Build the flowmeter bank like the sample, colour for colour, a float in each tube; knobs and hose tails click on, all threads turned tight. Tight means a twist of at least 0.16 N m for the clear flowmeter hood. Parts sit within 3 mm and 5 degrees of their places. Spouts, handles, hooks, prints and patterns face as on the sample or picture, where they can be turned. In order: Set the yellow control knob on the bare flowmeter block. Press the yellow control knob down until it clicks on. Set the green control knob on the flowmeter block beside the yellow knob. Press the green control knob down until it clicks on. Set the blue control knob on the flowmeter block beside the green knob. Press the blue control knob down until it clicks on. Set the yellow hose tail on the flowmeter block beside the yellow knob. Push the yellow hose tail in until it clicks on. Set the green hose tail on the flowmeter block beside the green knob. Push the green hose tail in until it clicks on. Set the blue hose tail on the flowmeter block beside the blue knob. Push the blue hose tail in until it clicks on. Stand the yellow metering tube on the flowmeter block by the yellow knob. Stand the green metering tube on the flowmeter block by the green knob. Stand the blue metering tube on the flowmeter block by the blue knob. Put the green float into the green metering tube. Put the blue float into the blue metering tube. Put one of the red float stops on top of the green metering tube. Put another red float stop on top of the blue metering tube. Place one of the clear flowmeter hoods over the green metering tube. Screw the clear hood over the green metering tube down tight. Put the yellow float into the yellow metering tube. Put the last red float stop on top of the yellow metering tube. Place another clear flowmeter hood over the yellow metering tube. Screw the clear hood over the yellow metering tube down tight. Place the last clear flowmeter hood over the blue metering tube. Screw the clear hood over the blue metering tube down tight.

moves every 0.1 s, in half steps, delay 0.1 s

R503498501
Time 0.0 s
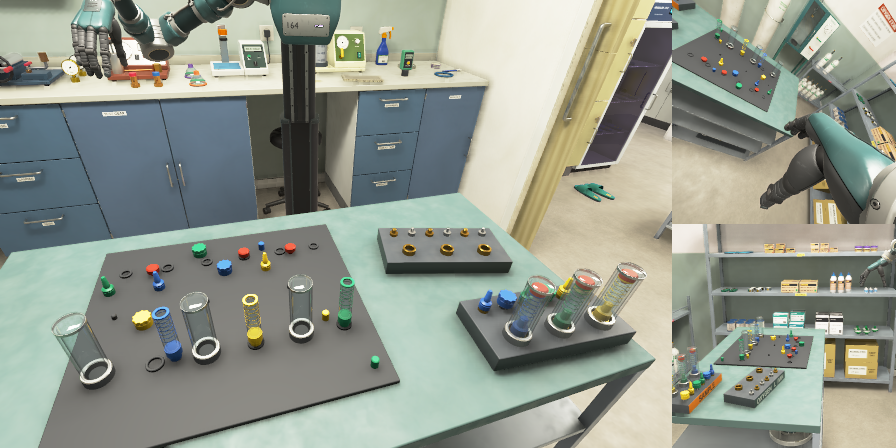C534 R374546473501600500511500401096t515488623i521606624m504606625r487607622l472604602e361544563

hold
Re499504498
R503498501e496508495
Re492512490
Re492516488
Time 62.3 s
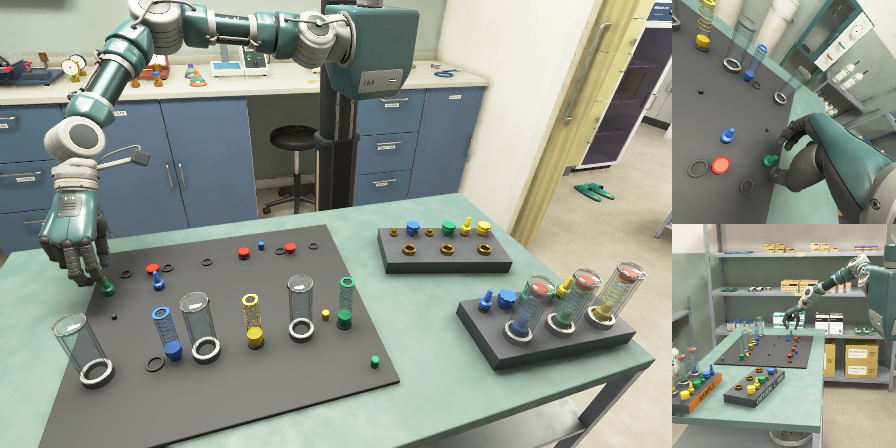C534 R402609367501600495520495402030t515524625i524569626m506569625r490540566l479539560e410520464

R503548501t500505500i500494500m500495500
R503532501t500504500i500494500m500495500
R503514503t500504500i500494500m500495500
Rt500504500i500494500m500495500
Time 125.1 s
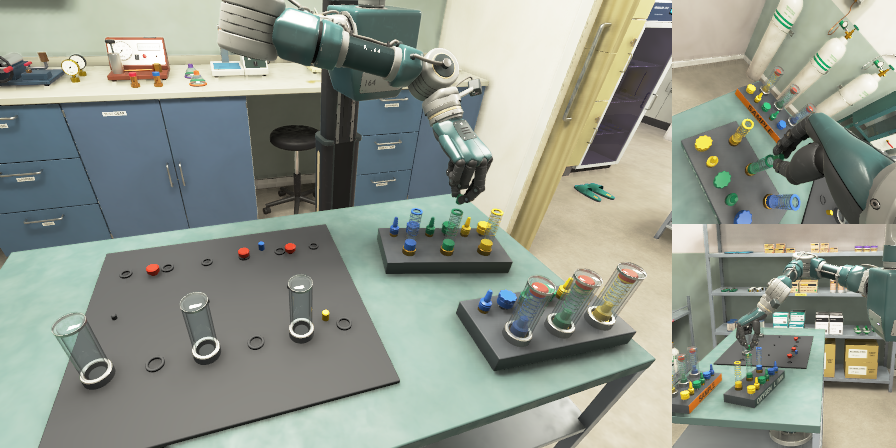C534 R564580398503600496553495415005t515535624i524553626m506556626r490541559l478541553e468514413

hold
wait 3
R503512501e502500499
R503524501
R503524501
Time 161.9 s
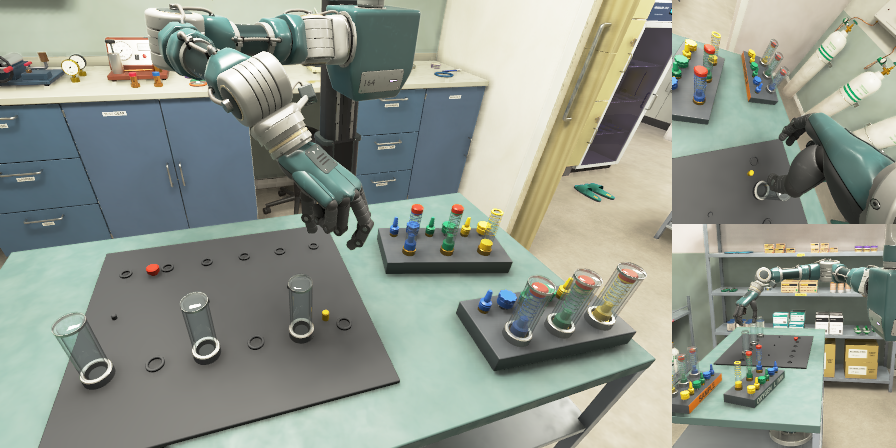C534 R501577356501600500592499461053t515512624i524581625m507581625r490540566l479540559e431524432

R449532456499476503500
R470536474499484503500
R486530490
R496520499
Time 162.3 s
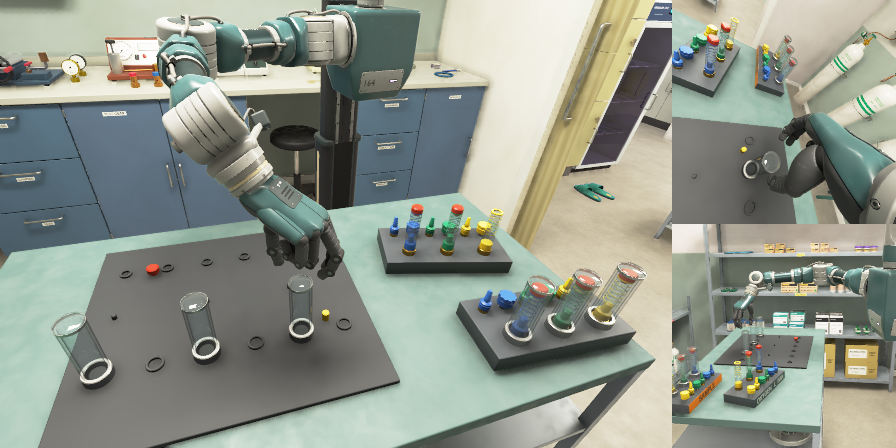C534 R492584347500600500597500476053t515512624i524581625m507581625r490540566l478539560e437527426

R501510504
hold
hold
hold
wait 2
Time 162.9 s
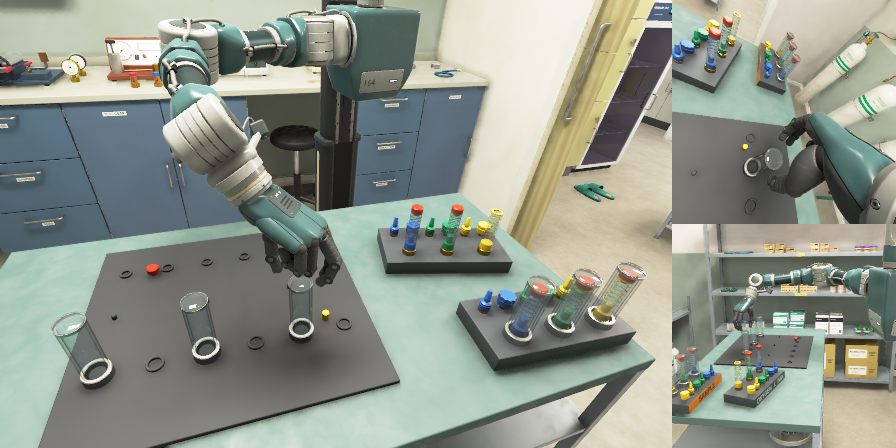C534 R492586347500600500597500476053t515512624i524581625m507581625r490540566l478539560e438528426

hold
R501512504t500506500i500495500m500495500e507498496
R501528504
R501538502i500495500m500495500
R501538504t500504500i500495500m500495500
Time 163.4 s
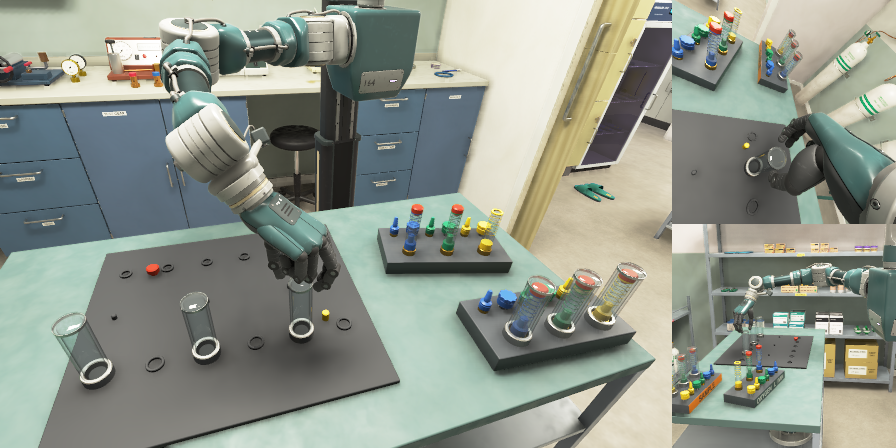C534 R492590347500600500597500476044t515517624i524576625m507576625r490540566l478539560e438528425

R501524504i500495500m500495500
R499510504t500503500i500495500m500495500
Rt500503500i500495500m500495500
Rt500504500i500495500m500495500
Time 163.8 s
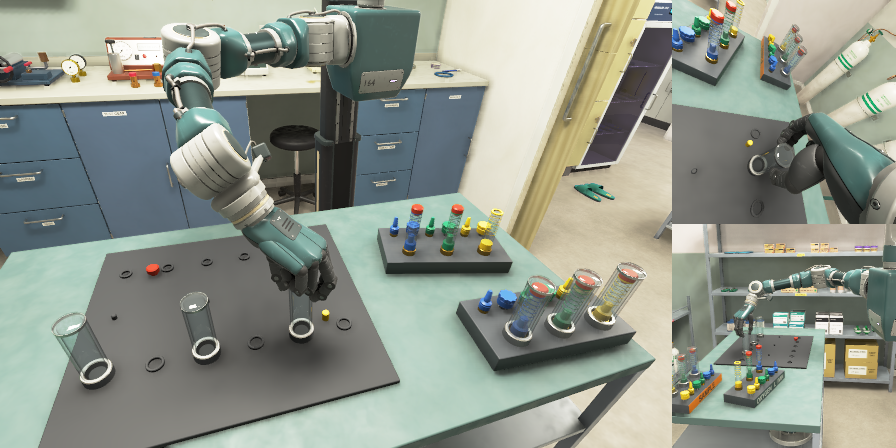C534 R492594347500600500597500476035t515521624i524570625m506570625r490540566l478539560e439530425

Rt500504500i500495500m500498500
Rt500499500i500498500m500501500
Rt500508499i499497499m500496498r500500499l501500499
Rt501516497i499494498m499491497r500500497l501500497
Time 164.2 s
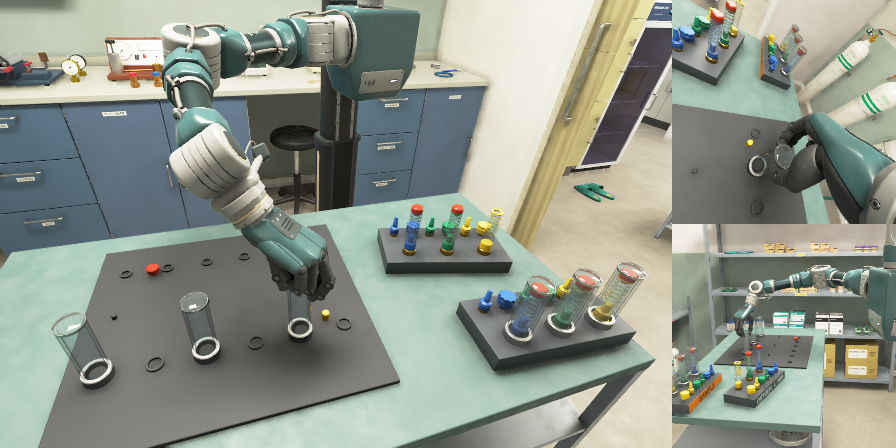C534 R492594347500600500597500476032t515521624i524567626m507569626r490540566l478539560e439530425

Rt501513497i499495498m500494498
Rt501514497i499494498m500493498r500500497l501500497
R503496503r500500497l501501497
R503484503t501514497i499493499r500500497
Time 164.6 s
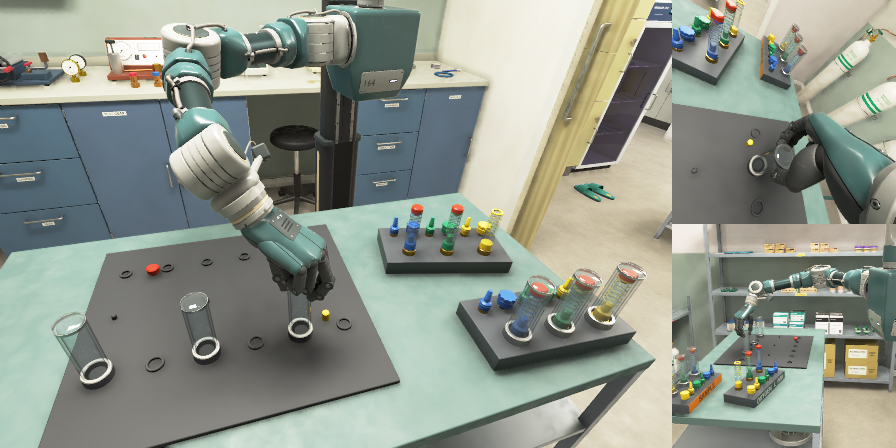C534 R492595347500600500597500476029t515523624i523567625m507568625r490540563l479539556e439530425

R504470505r500500497l500500498
R510454509500496500500r500500497l500500498
R521446518500490500500
R546442535500482500500t501516496i499492498m499492497r500501498l500501498
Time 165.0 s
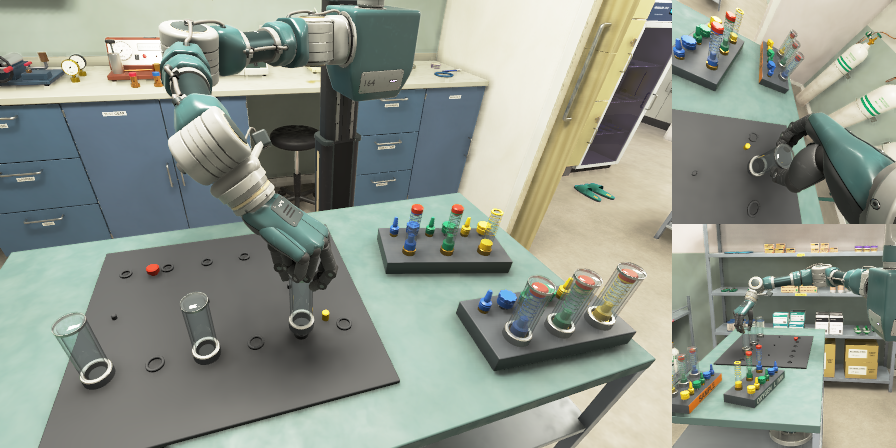C534 R493588348500600500598500478029t515523624i523567626m507567625r490540559l479540553e438528426

R567440549500474500500t501519495i499491497m499491497e509480495
R581442557500468500500t502521494i499490497m500490496r500501498l500501499e515476493
R584446560500466500500r499501499l500501499e523476486
R583450563500466500500
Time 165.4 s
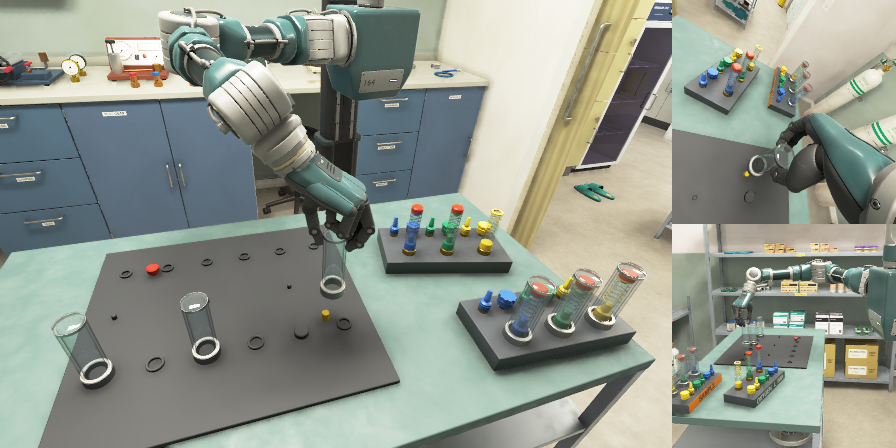C534 R507576358500600500600500497028t515524624i524566625m506567625r490541557l479541551e439524425

R583452563500466500500r500501499
R583452563502466499500
R586452561502466499500
R586454561500466500500e547478478
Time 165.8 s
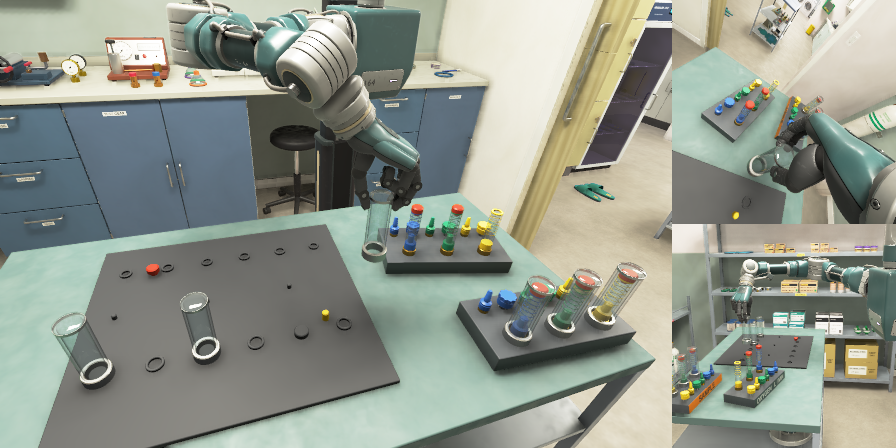C534 R524567370500600500598500522028t515524624i524566625m507567625r490542556l478541551e445520422

R586456561500464500500e554474478
R585456564500464500500e556476479
R585460564500464500500e561480479
R588462565500464500500e567484479
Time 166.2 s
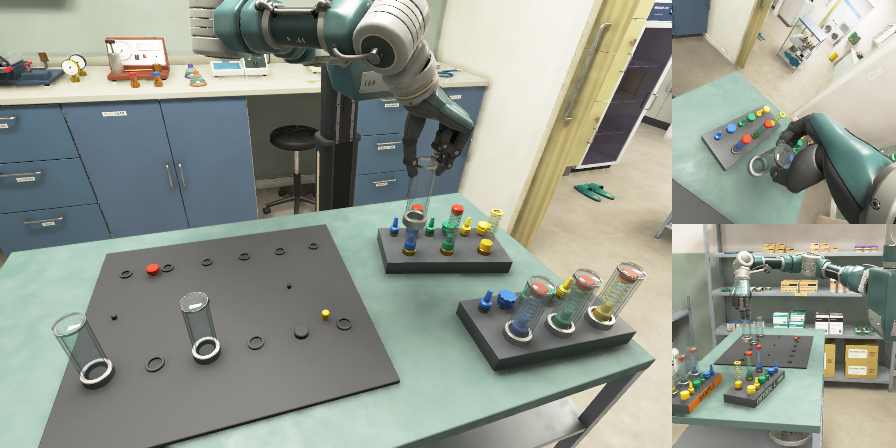C534 R542558382500600500589500546028t515524624i524566625m507567625r490542556l478541551e455515417

R587468563500466500500e575488479
R581482559502468499500e574494481
R571498552502472499500e565498486
R548516536499480498500e544502492
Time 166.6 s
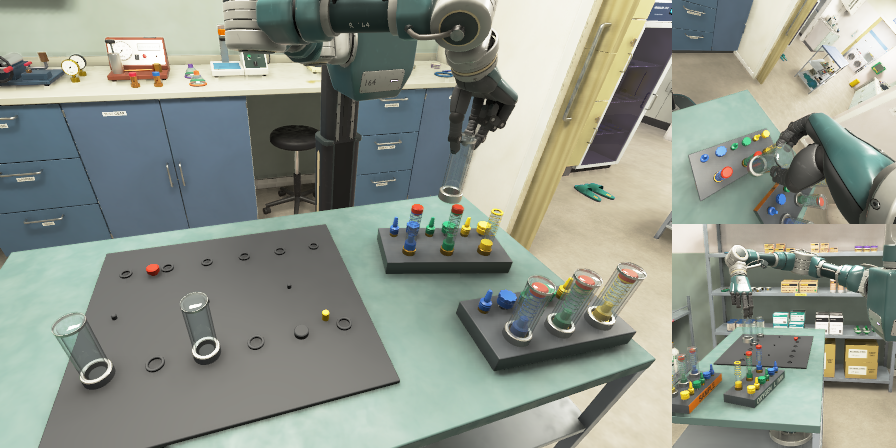C534 R559553394500600500575500566028t515524624i524566625m507567625r490542556l478541551e470512413

R529526524499488498500
R511524513
R504516505
R501508502
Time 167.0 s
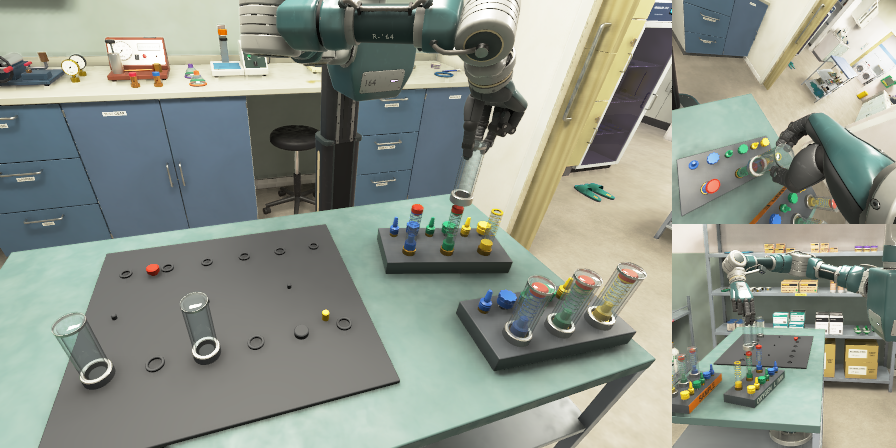C534 R565557398500600500570500572028t515524624i524566625m507567625r490542556l478541551e476513411

hold
R501498504
hold
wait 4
R499502504
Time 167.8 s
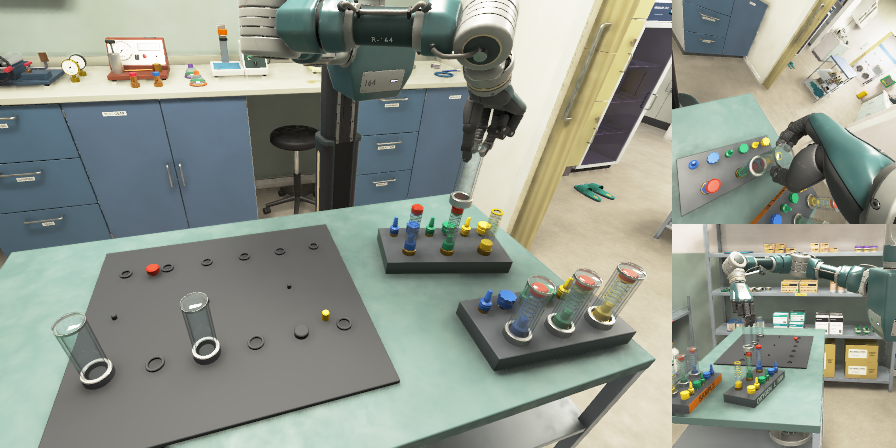C534 R565558398501600500570499571028t515524624i524566625m507567625r490542556l478541551e476514411

R498508505
R499516504
R501526504
R501542502
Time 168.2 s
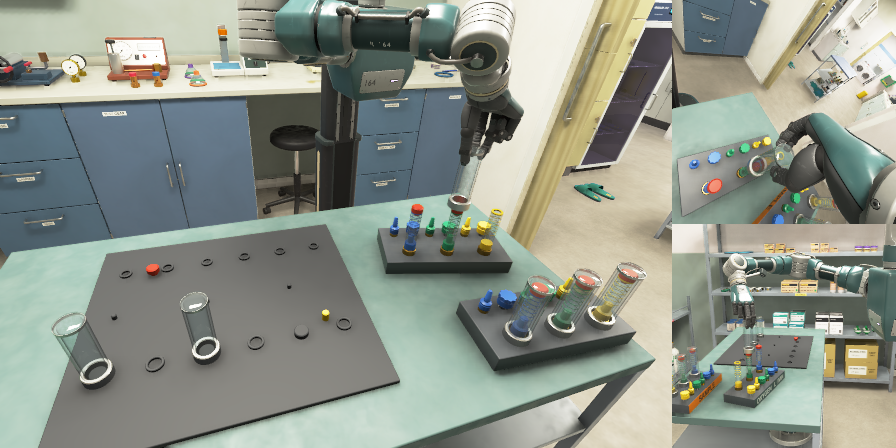C534 R564560398501600500570499571028t515524624i524566625m507567625r490542556l478541551e476515411

R500556500
R500566500e504528494
R501570502e503524497
R501568504
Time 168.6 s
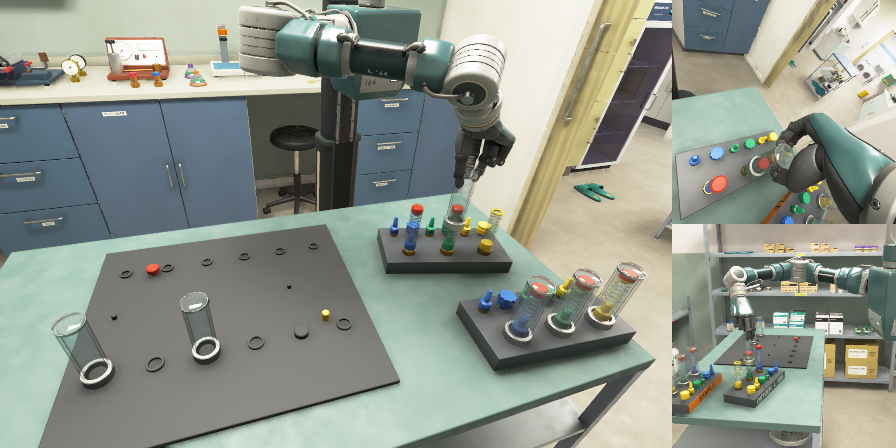C534 R564573398500600500570499571028t515524624i524566625m507567625r490542556l478541551e475520410

R501560504
R501544502
R501530502
R501518502
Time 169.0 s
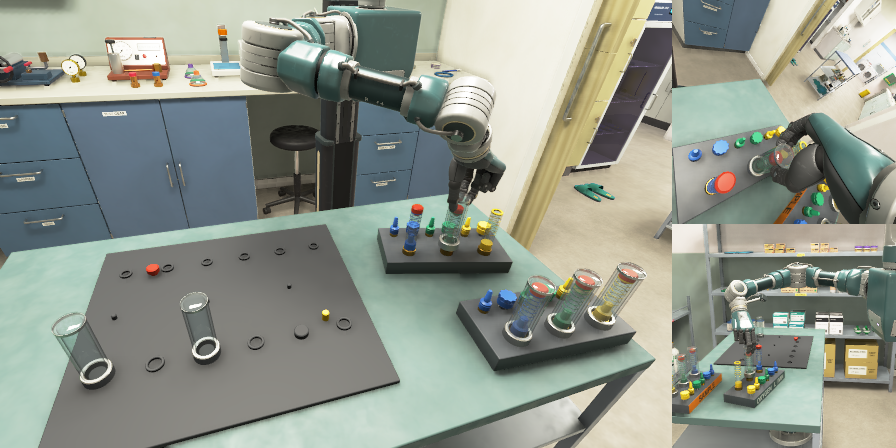C534 R564584398501600500570499571028t515524624i524566625m507567625r490542556l478541551e476525410

R501512504
R501506502
R501502502
hold
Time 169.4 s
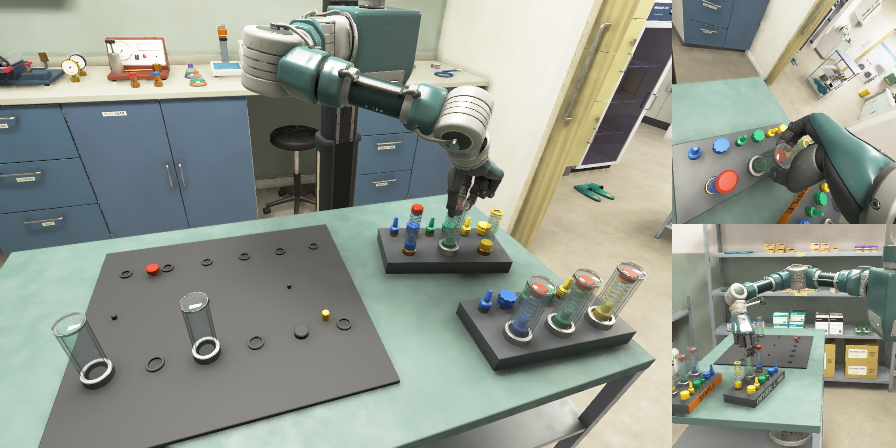C534 R564587397501600500570499571028t515524624i524566625m507567625r490542556l478541551e476527410

hold
R501502504501526502500
R501502504501552502500e462488507
R499500503498576501500
R501500502498590501500e446458516
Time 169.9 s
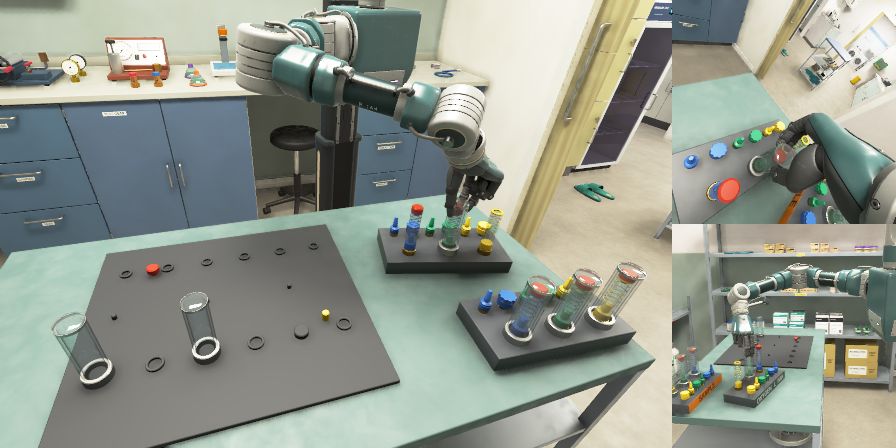C534 R565587397500600500581500558028t515524624i524566625m507567625r490542556l478541551e472526411

R501500504499586498500e459450516
R501500504499574498500t504520495m499490497r499501500e482438515
R501502504500564500500
R501502504500560500500
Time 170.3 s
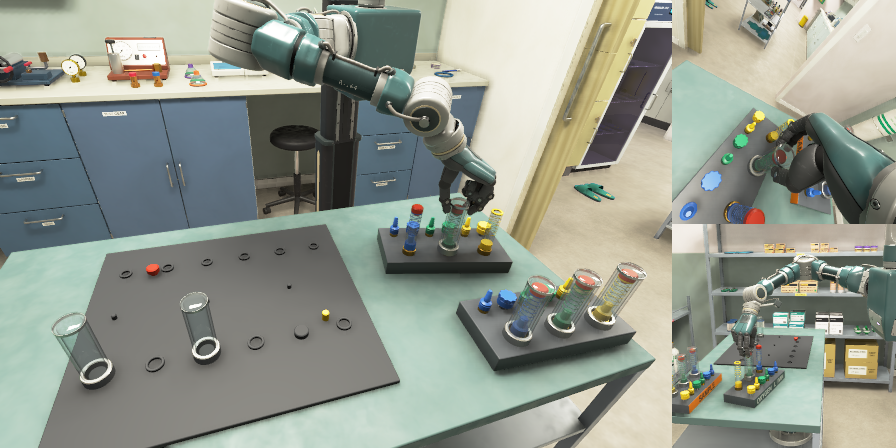C534 R564587397500600500600500504028t514524624i524566625m507568625r490542556l478541551e464515414

R499500504500558500500e511454509
R499502504500558500500e503490501
R499502504500558500500e496524495
R499502504500562500500e496550489
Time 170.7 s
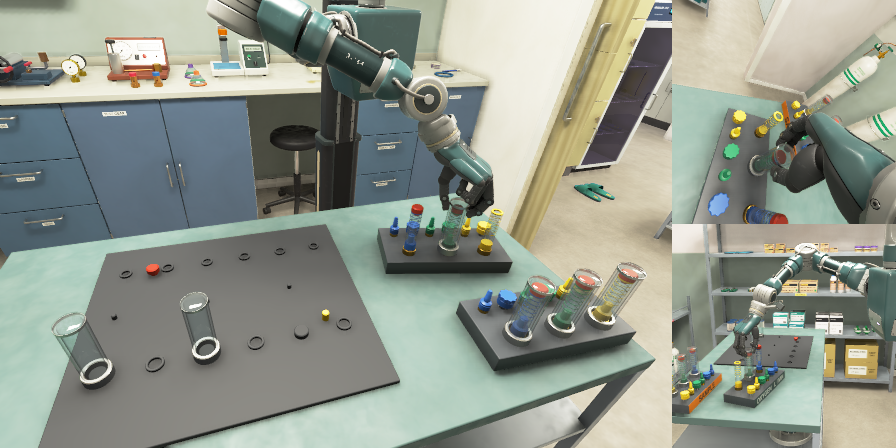C534 R564587397500600500593500463028t515524624i524566625m506568625r490543556l478541551e466507415

R501502504500582500500e515562482
R501502502500602500500
R501502504500612500500
R501502504501612502500
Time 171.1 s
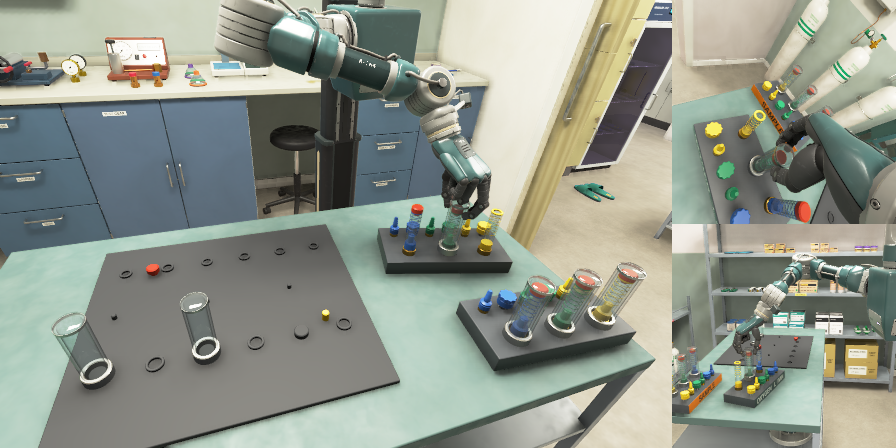C534 R564587397500600500559500419028t515524624i524567625m506568625r490543556l478541551e469516412

R501502504501612502500e600502489
R499502504501612502500e607494497
R499502504501614502500
R499502504501614502500e593508506
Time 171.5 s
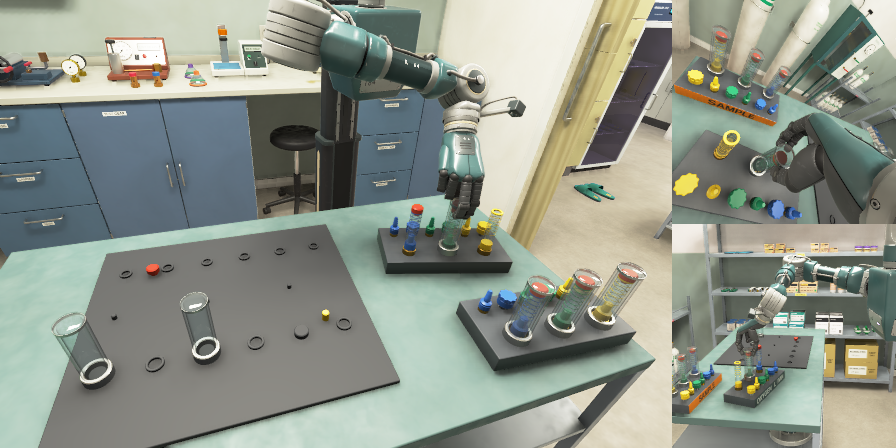C534 R564587397501600500483500401028t515524624i524566625m506568625r490543556l478541551e489516410

R499504504503612501500e592484515
R500502506503610501500e586460524
R500502506503600501500e577458527
R500502506503582501500e556476521
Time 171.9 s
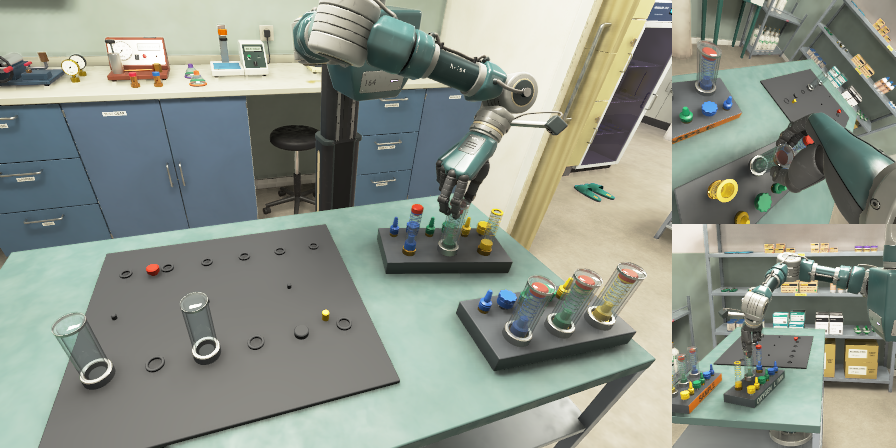C534 R564587397501600499418500443028t515524624i524566625m506567625r490543556l478541551e507513413

R502502506503548501500
hold
R499502504502504499500
hold
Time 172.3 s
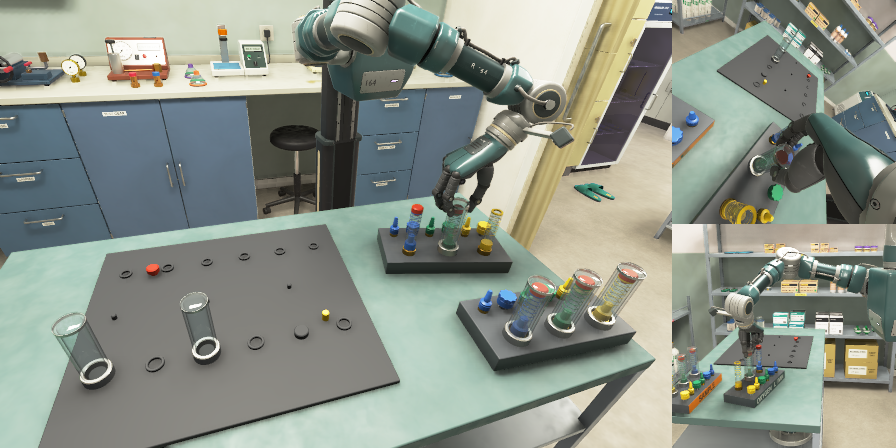C534 R564587397500600499402500479028t516524624i524566625m506567625r490543556l478541551e514510415

hold
R501498502500500500500
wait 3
R501502504500498500500t502516496i498492498m500493498
R502502506502496499500t501506499i499497499m500497499
R500502506503494501500t500499500i500501500m500501500
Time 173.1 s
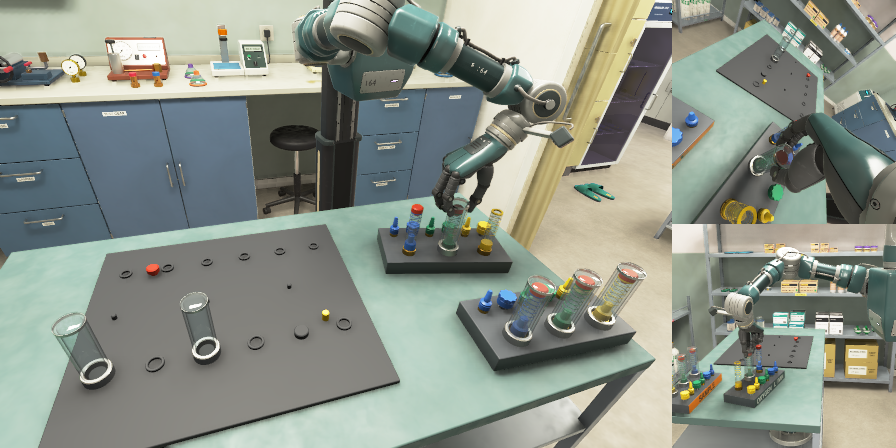C534 R564587397500600499402500479029t516524624i524566625m506567625r490543556l478541551e514510415

R502502506501490502500t500499500m500501500
R502502506500472500500t500499500i500502500m500502500
R502502506500446500500t500498500i500502500m500502500
R499500504500420500500t499495500i500506500m500506500r500500501l500500501e468474498
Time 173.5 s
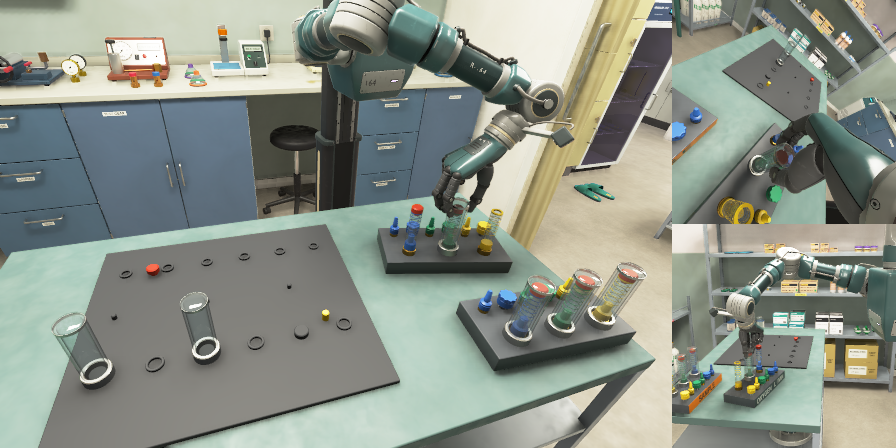C534 R564587397500600500405500469033t516522624i524569625m506569625r490543556l478541551e513509415

R501498504500402500500i500507500r500499502l500499503
R501496504499392498500t499498500i500505500r500498506
R501498502499390498500i500501500r500499504l501498505e424476494
R501500502500390500500t500501500l500500503
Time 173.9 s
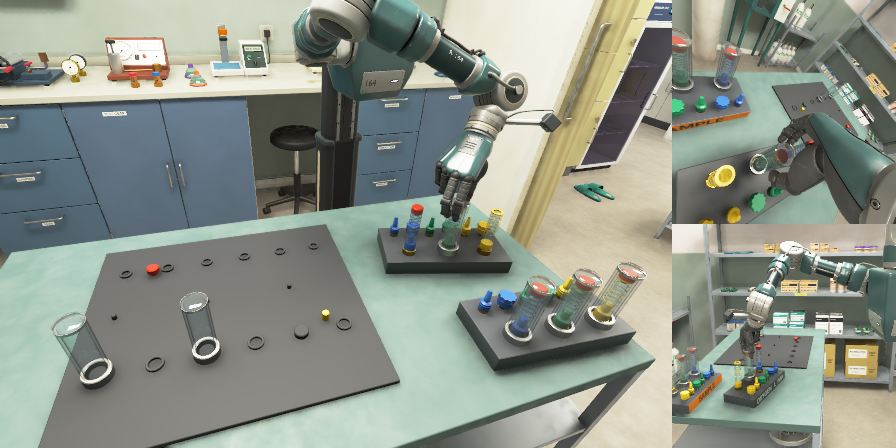C534 R564587397500600500444500417043t515517624i524576625m506575625r490541559l478540553e503504414

R501498504498390501500r500500502l500500503e408488497
R501498504497390499500
R501498504499392498500r500500502l501500502e389528497
R501498502500396500500r500500502
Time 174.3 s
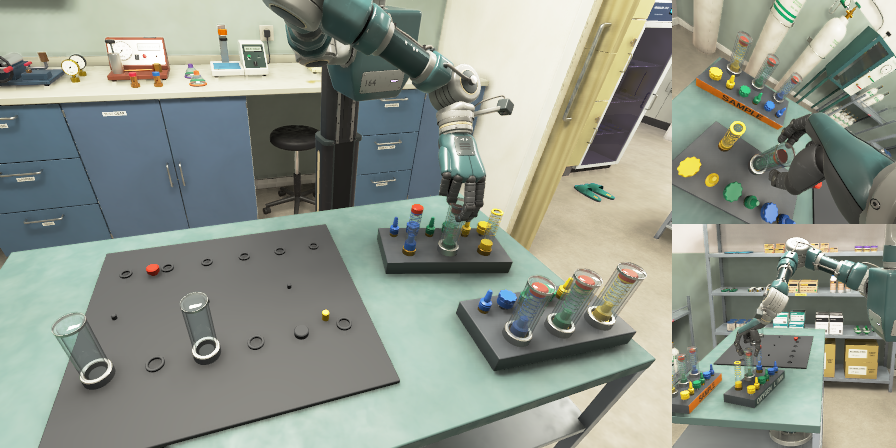C534 R564587397500600500520500402043t515518624i524575625m506575625r490541563l478540557e485501414

R500500500500400500500r500500502
R503500501499414498500l500499501e448502509
R503498501499432498500r500499501
R503498501500442500500r500499501
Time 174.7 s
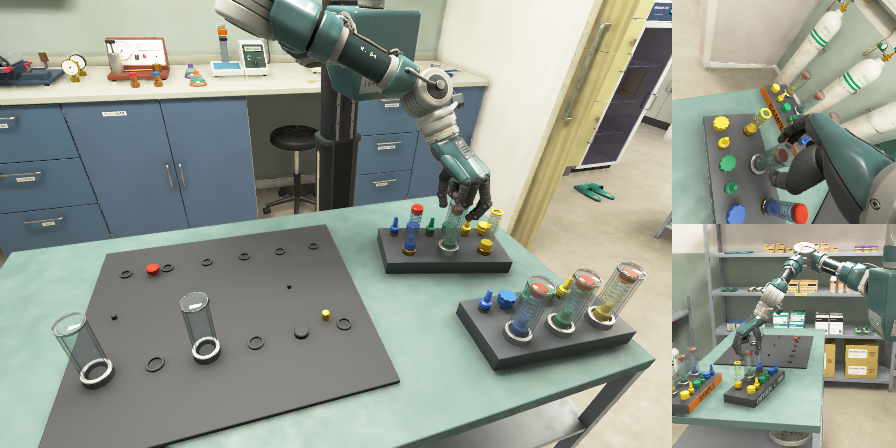C534 R564588398499600500579500439042t515518624i524575625m506575625r490541565l479540559e469505415

R500500500500444500500e483516499
R500498500499444498500e472552493
R498500501500442500500e473578488
R498500501500440500500e481590487
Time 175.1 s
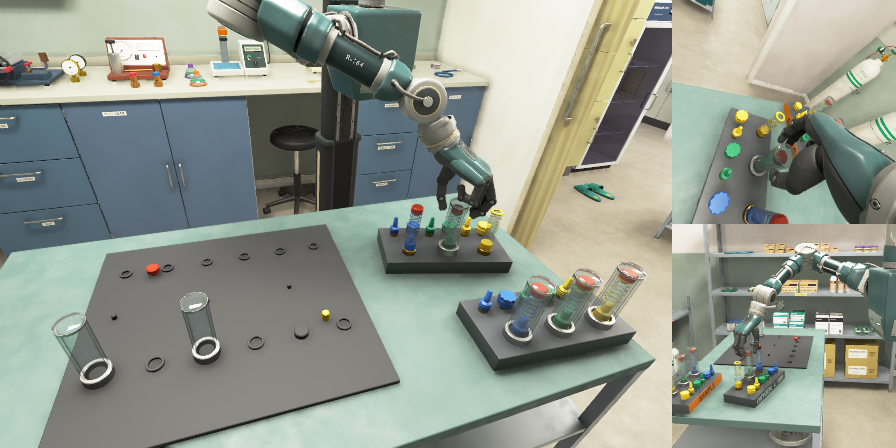C534 R564587397500600500597500475042t515518624i524575625m506575625r490540566l478539559e465508415

R501500502500434500500e495594487
R501500504498420501500e516596486
R501500504498406501500
R501500504500396500500
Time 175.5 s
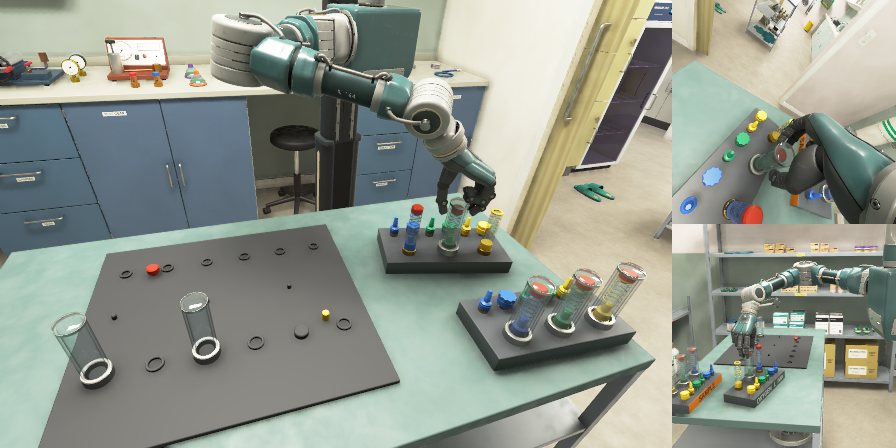C534 R564587397500600500597500523042t515518624i524575625m506575625r490540566l478539559e464526412

R503498501500392500500
R501500504500390500500e605510485
R501498504498388501500
R501496504498388501500e614486499
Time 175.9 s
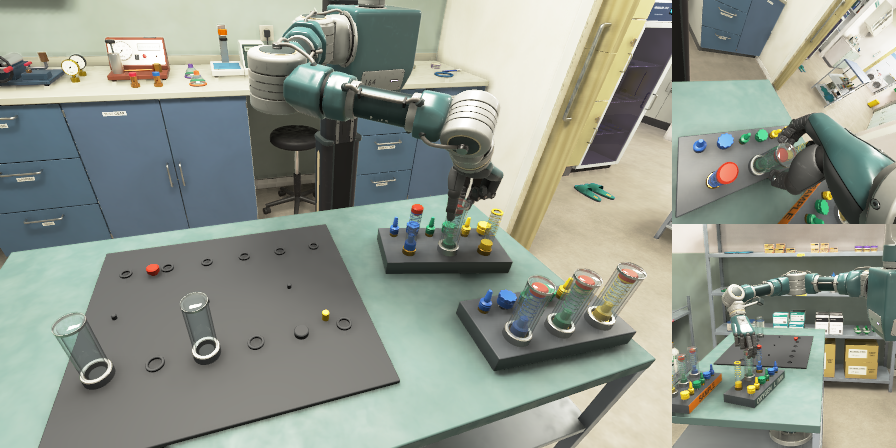C534 R564588397500600501555499584042t515518624i524575625m506575625r490540566l478539559e481534409

R501496504498388501500
R501498502496390501500e601482510
R501502502496392501500e589476514
R502498499496400501500
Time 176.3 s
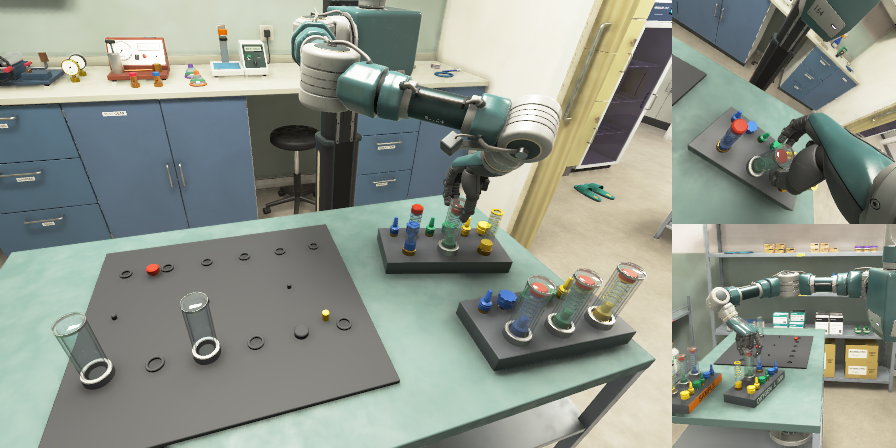C534 R564588398501600501479499598042t515518624i524575625m506575625r490540566l478539559e502532410

R501498502497414503500
R501498502497448503500
R500498500498480501500e520468508
hold
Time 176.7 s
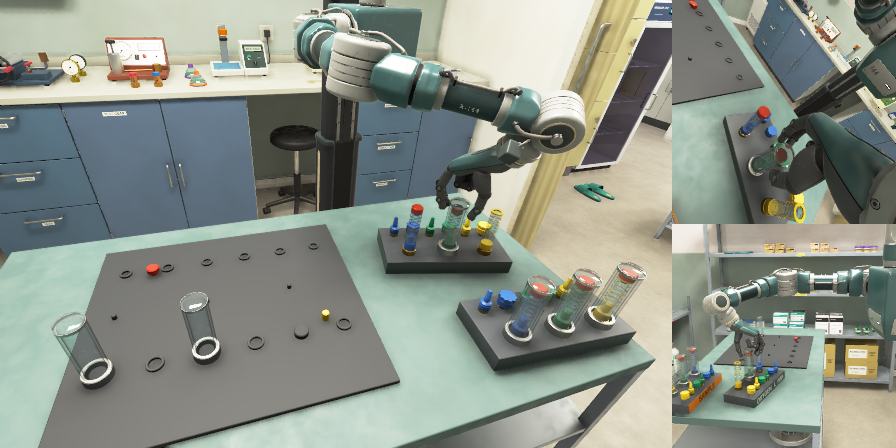C534 R565587398500600501429499570042t515518624i524575625m506575625r490540566l478539559e512528412

hold
R501498504
Rt500503500i500497500m500497500
R499498504498502501500t500505500i500495500m500495500
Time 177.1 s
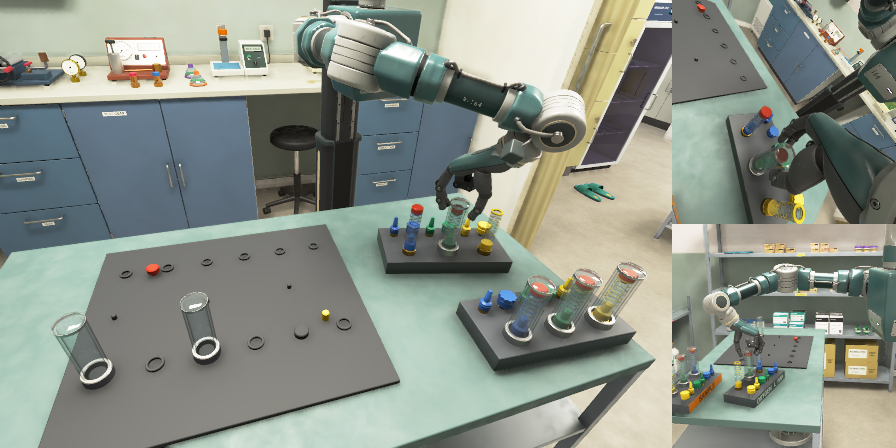C534 R564587397500600501428500569042t515518624i524575625m506575625r490540566l478539559e512524412

R499498504500504500500i500495500m500495500
R501498502500506500500t500504500i500495500m500495500
R501500502500506500500t500499500i500495500m500495500
R501500504500504500500i500495500m500498500
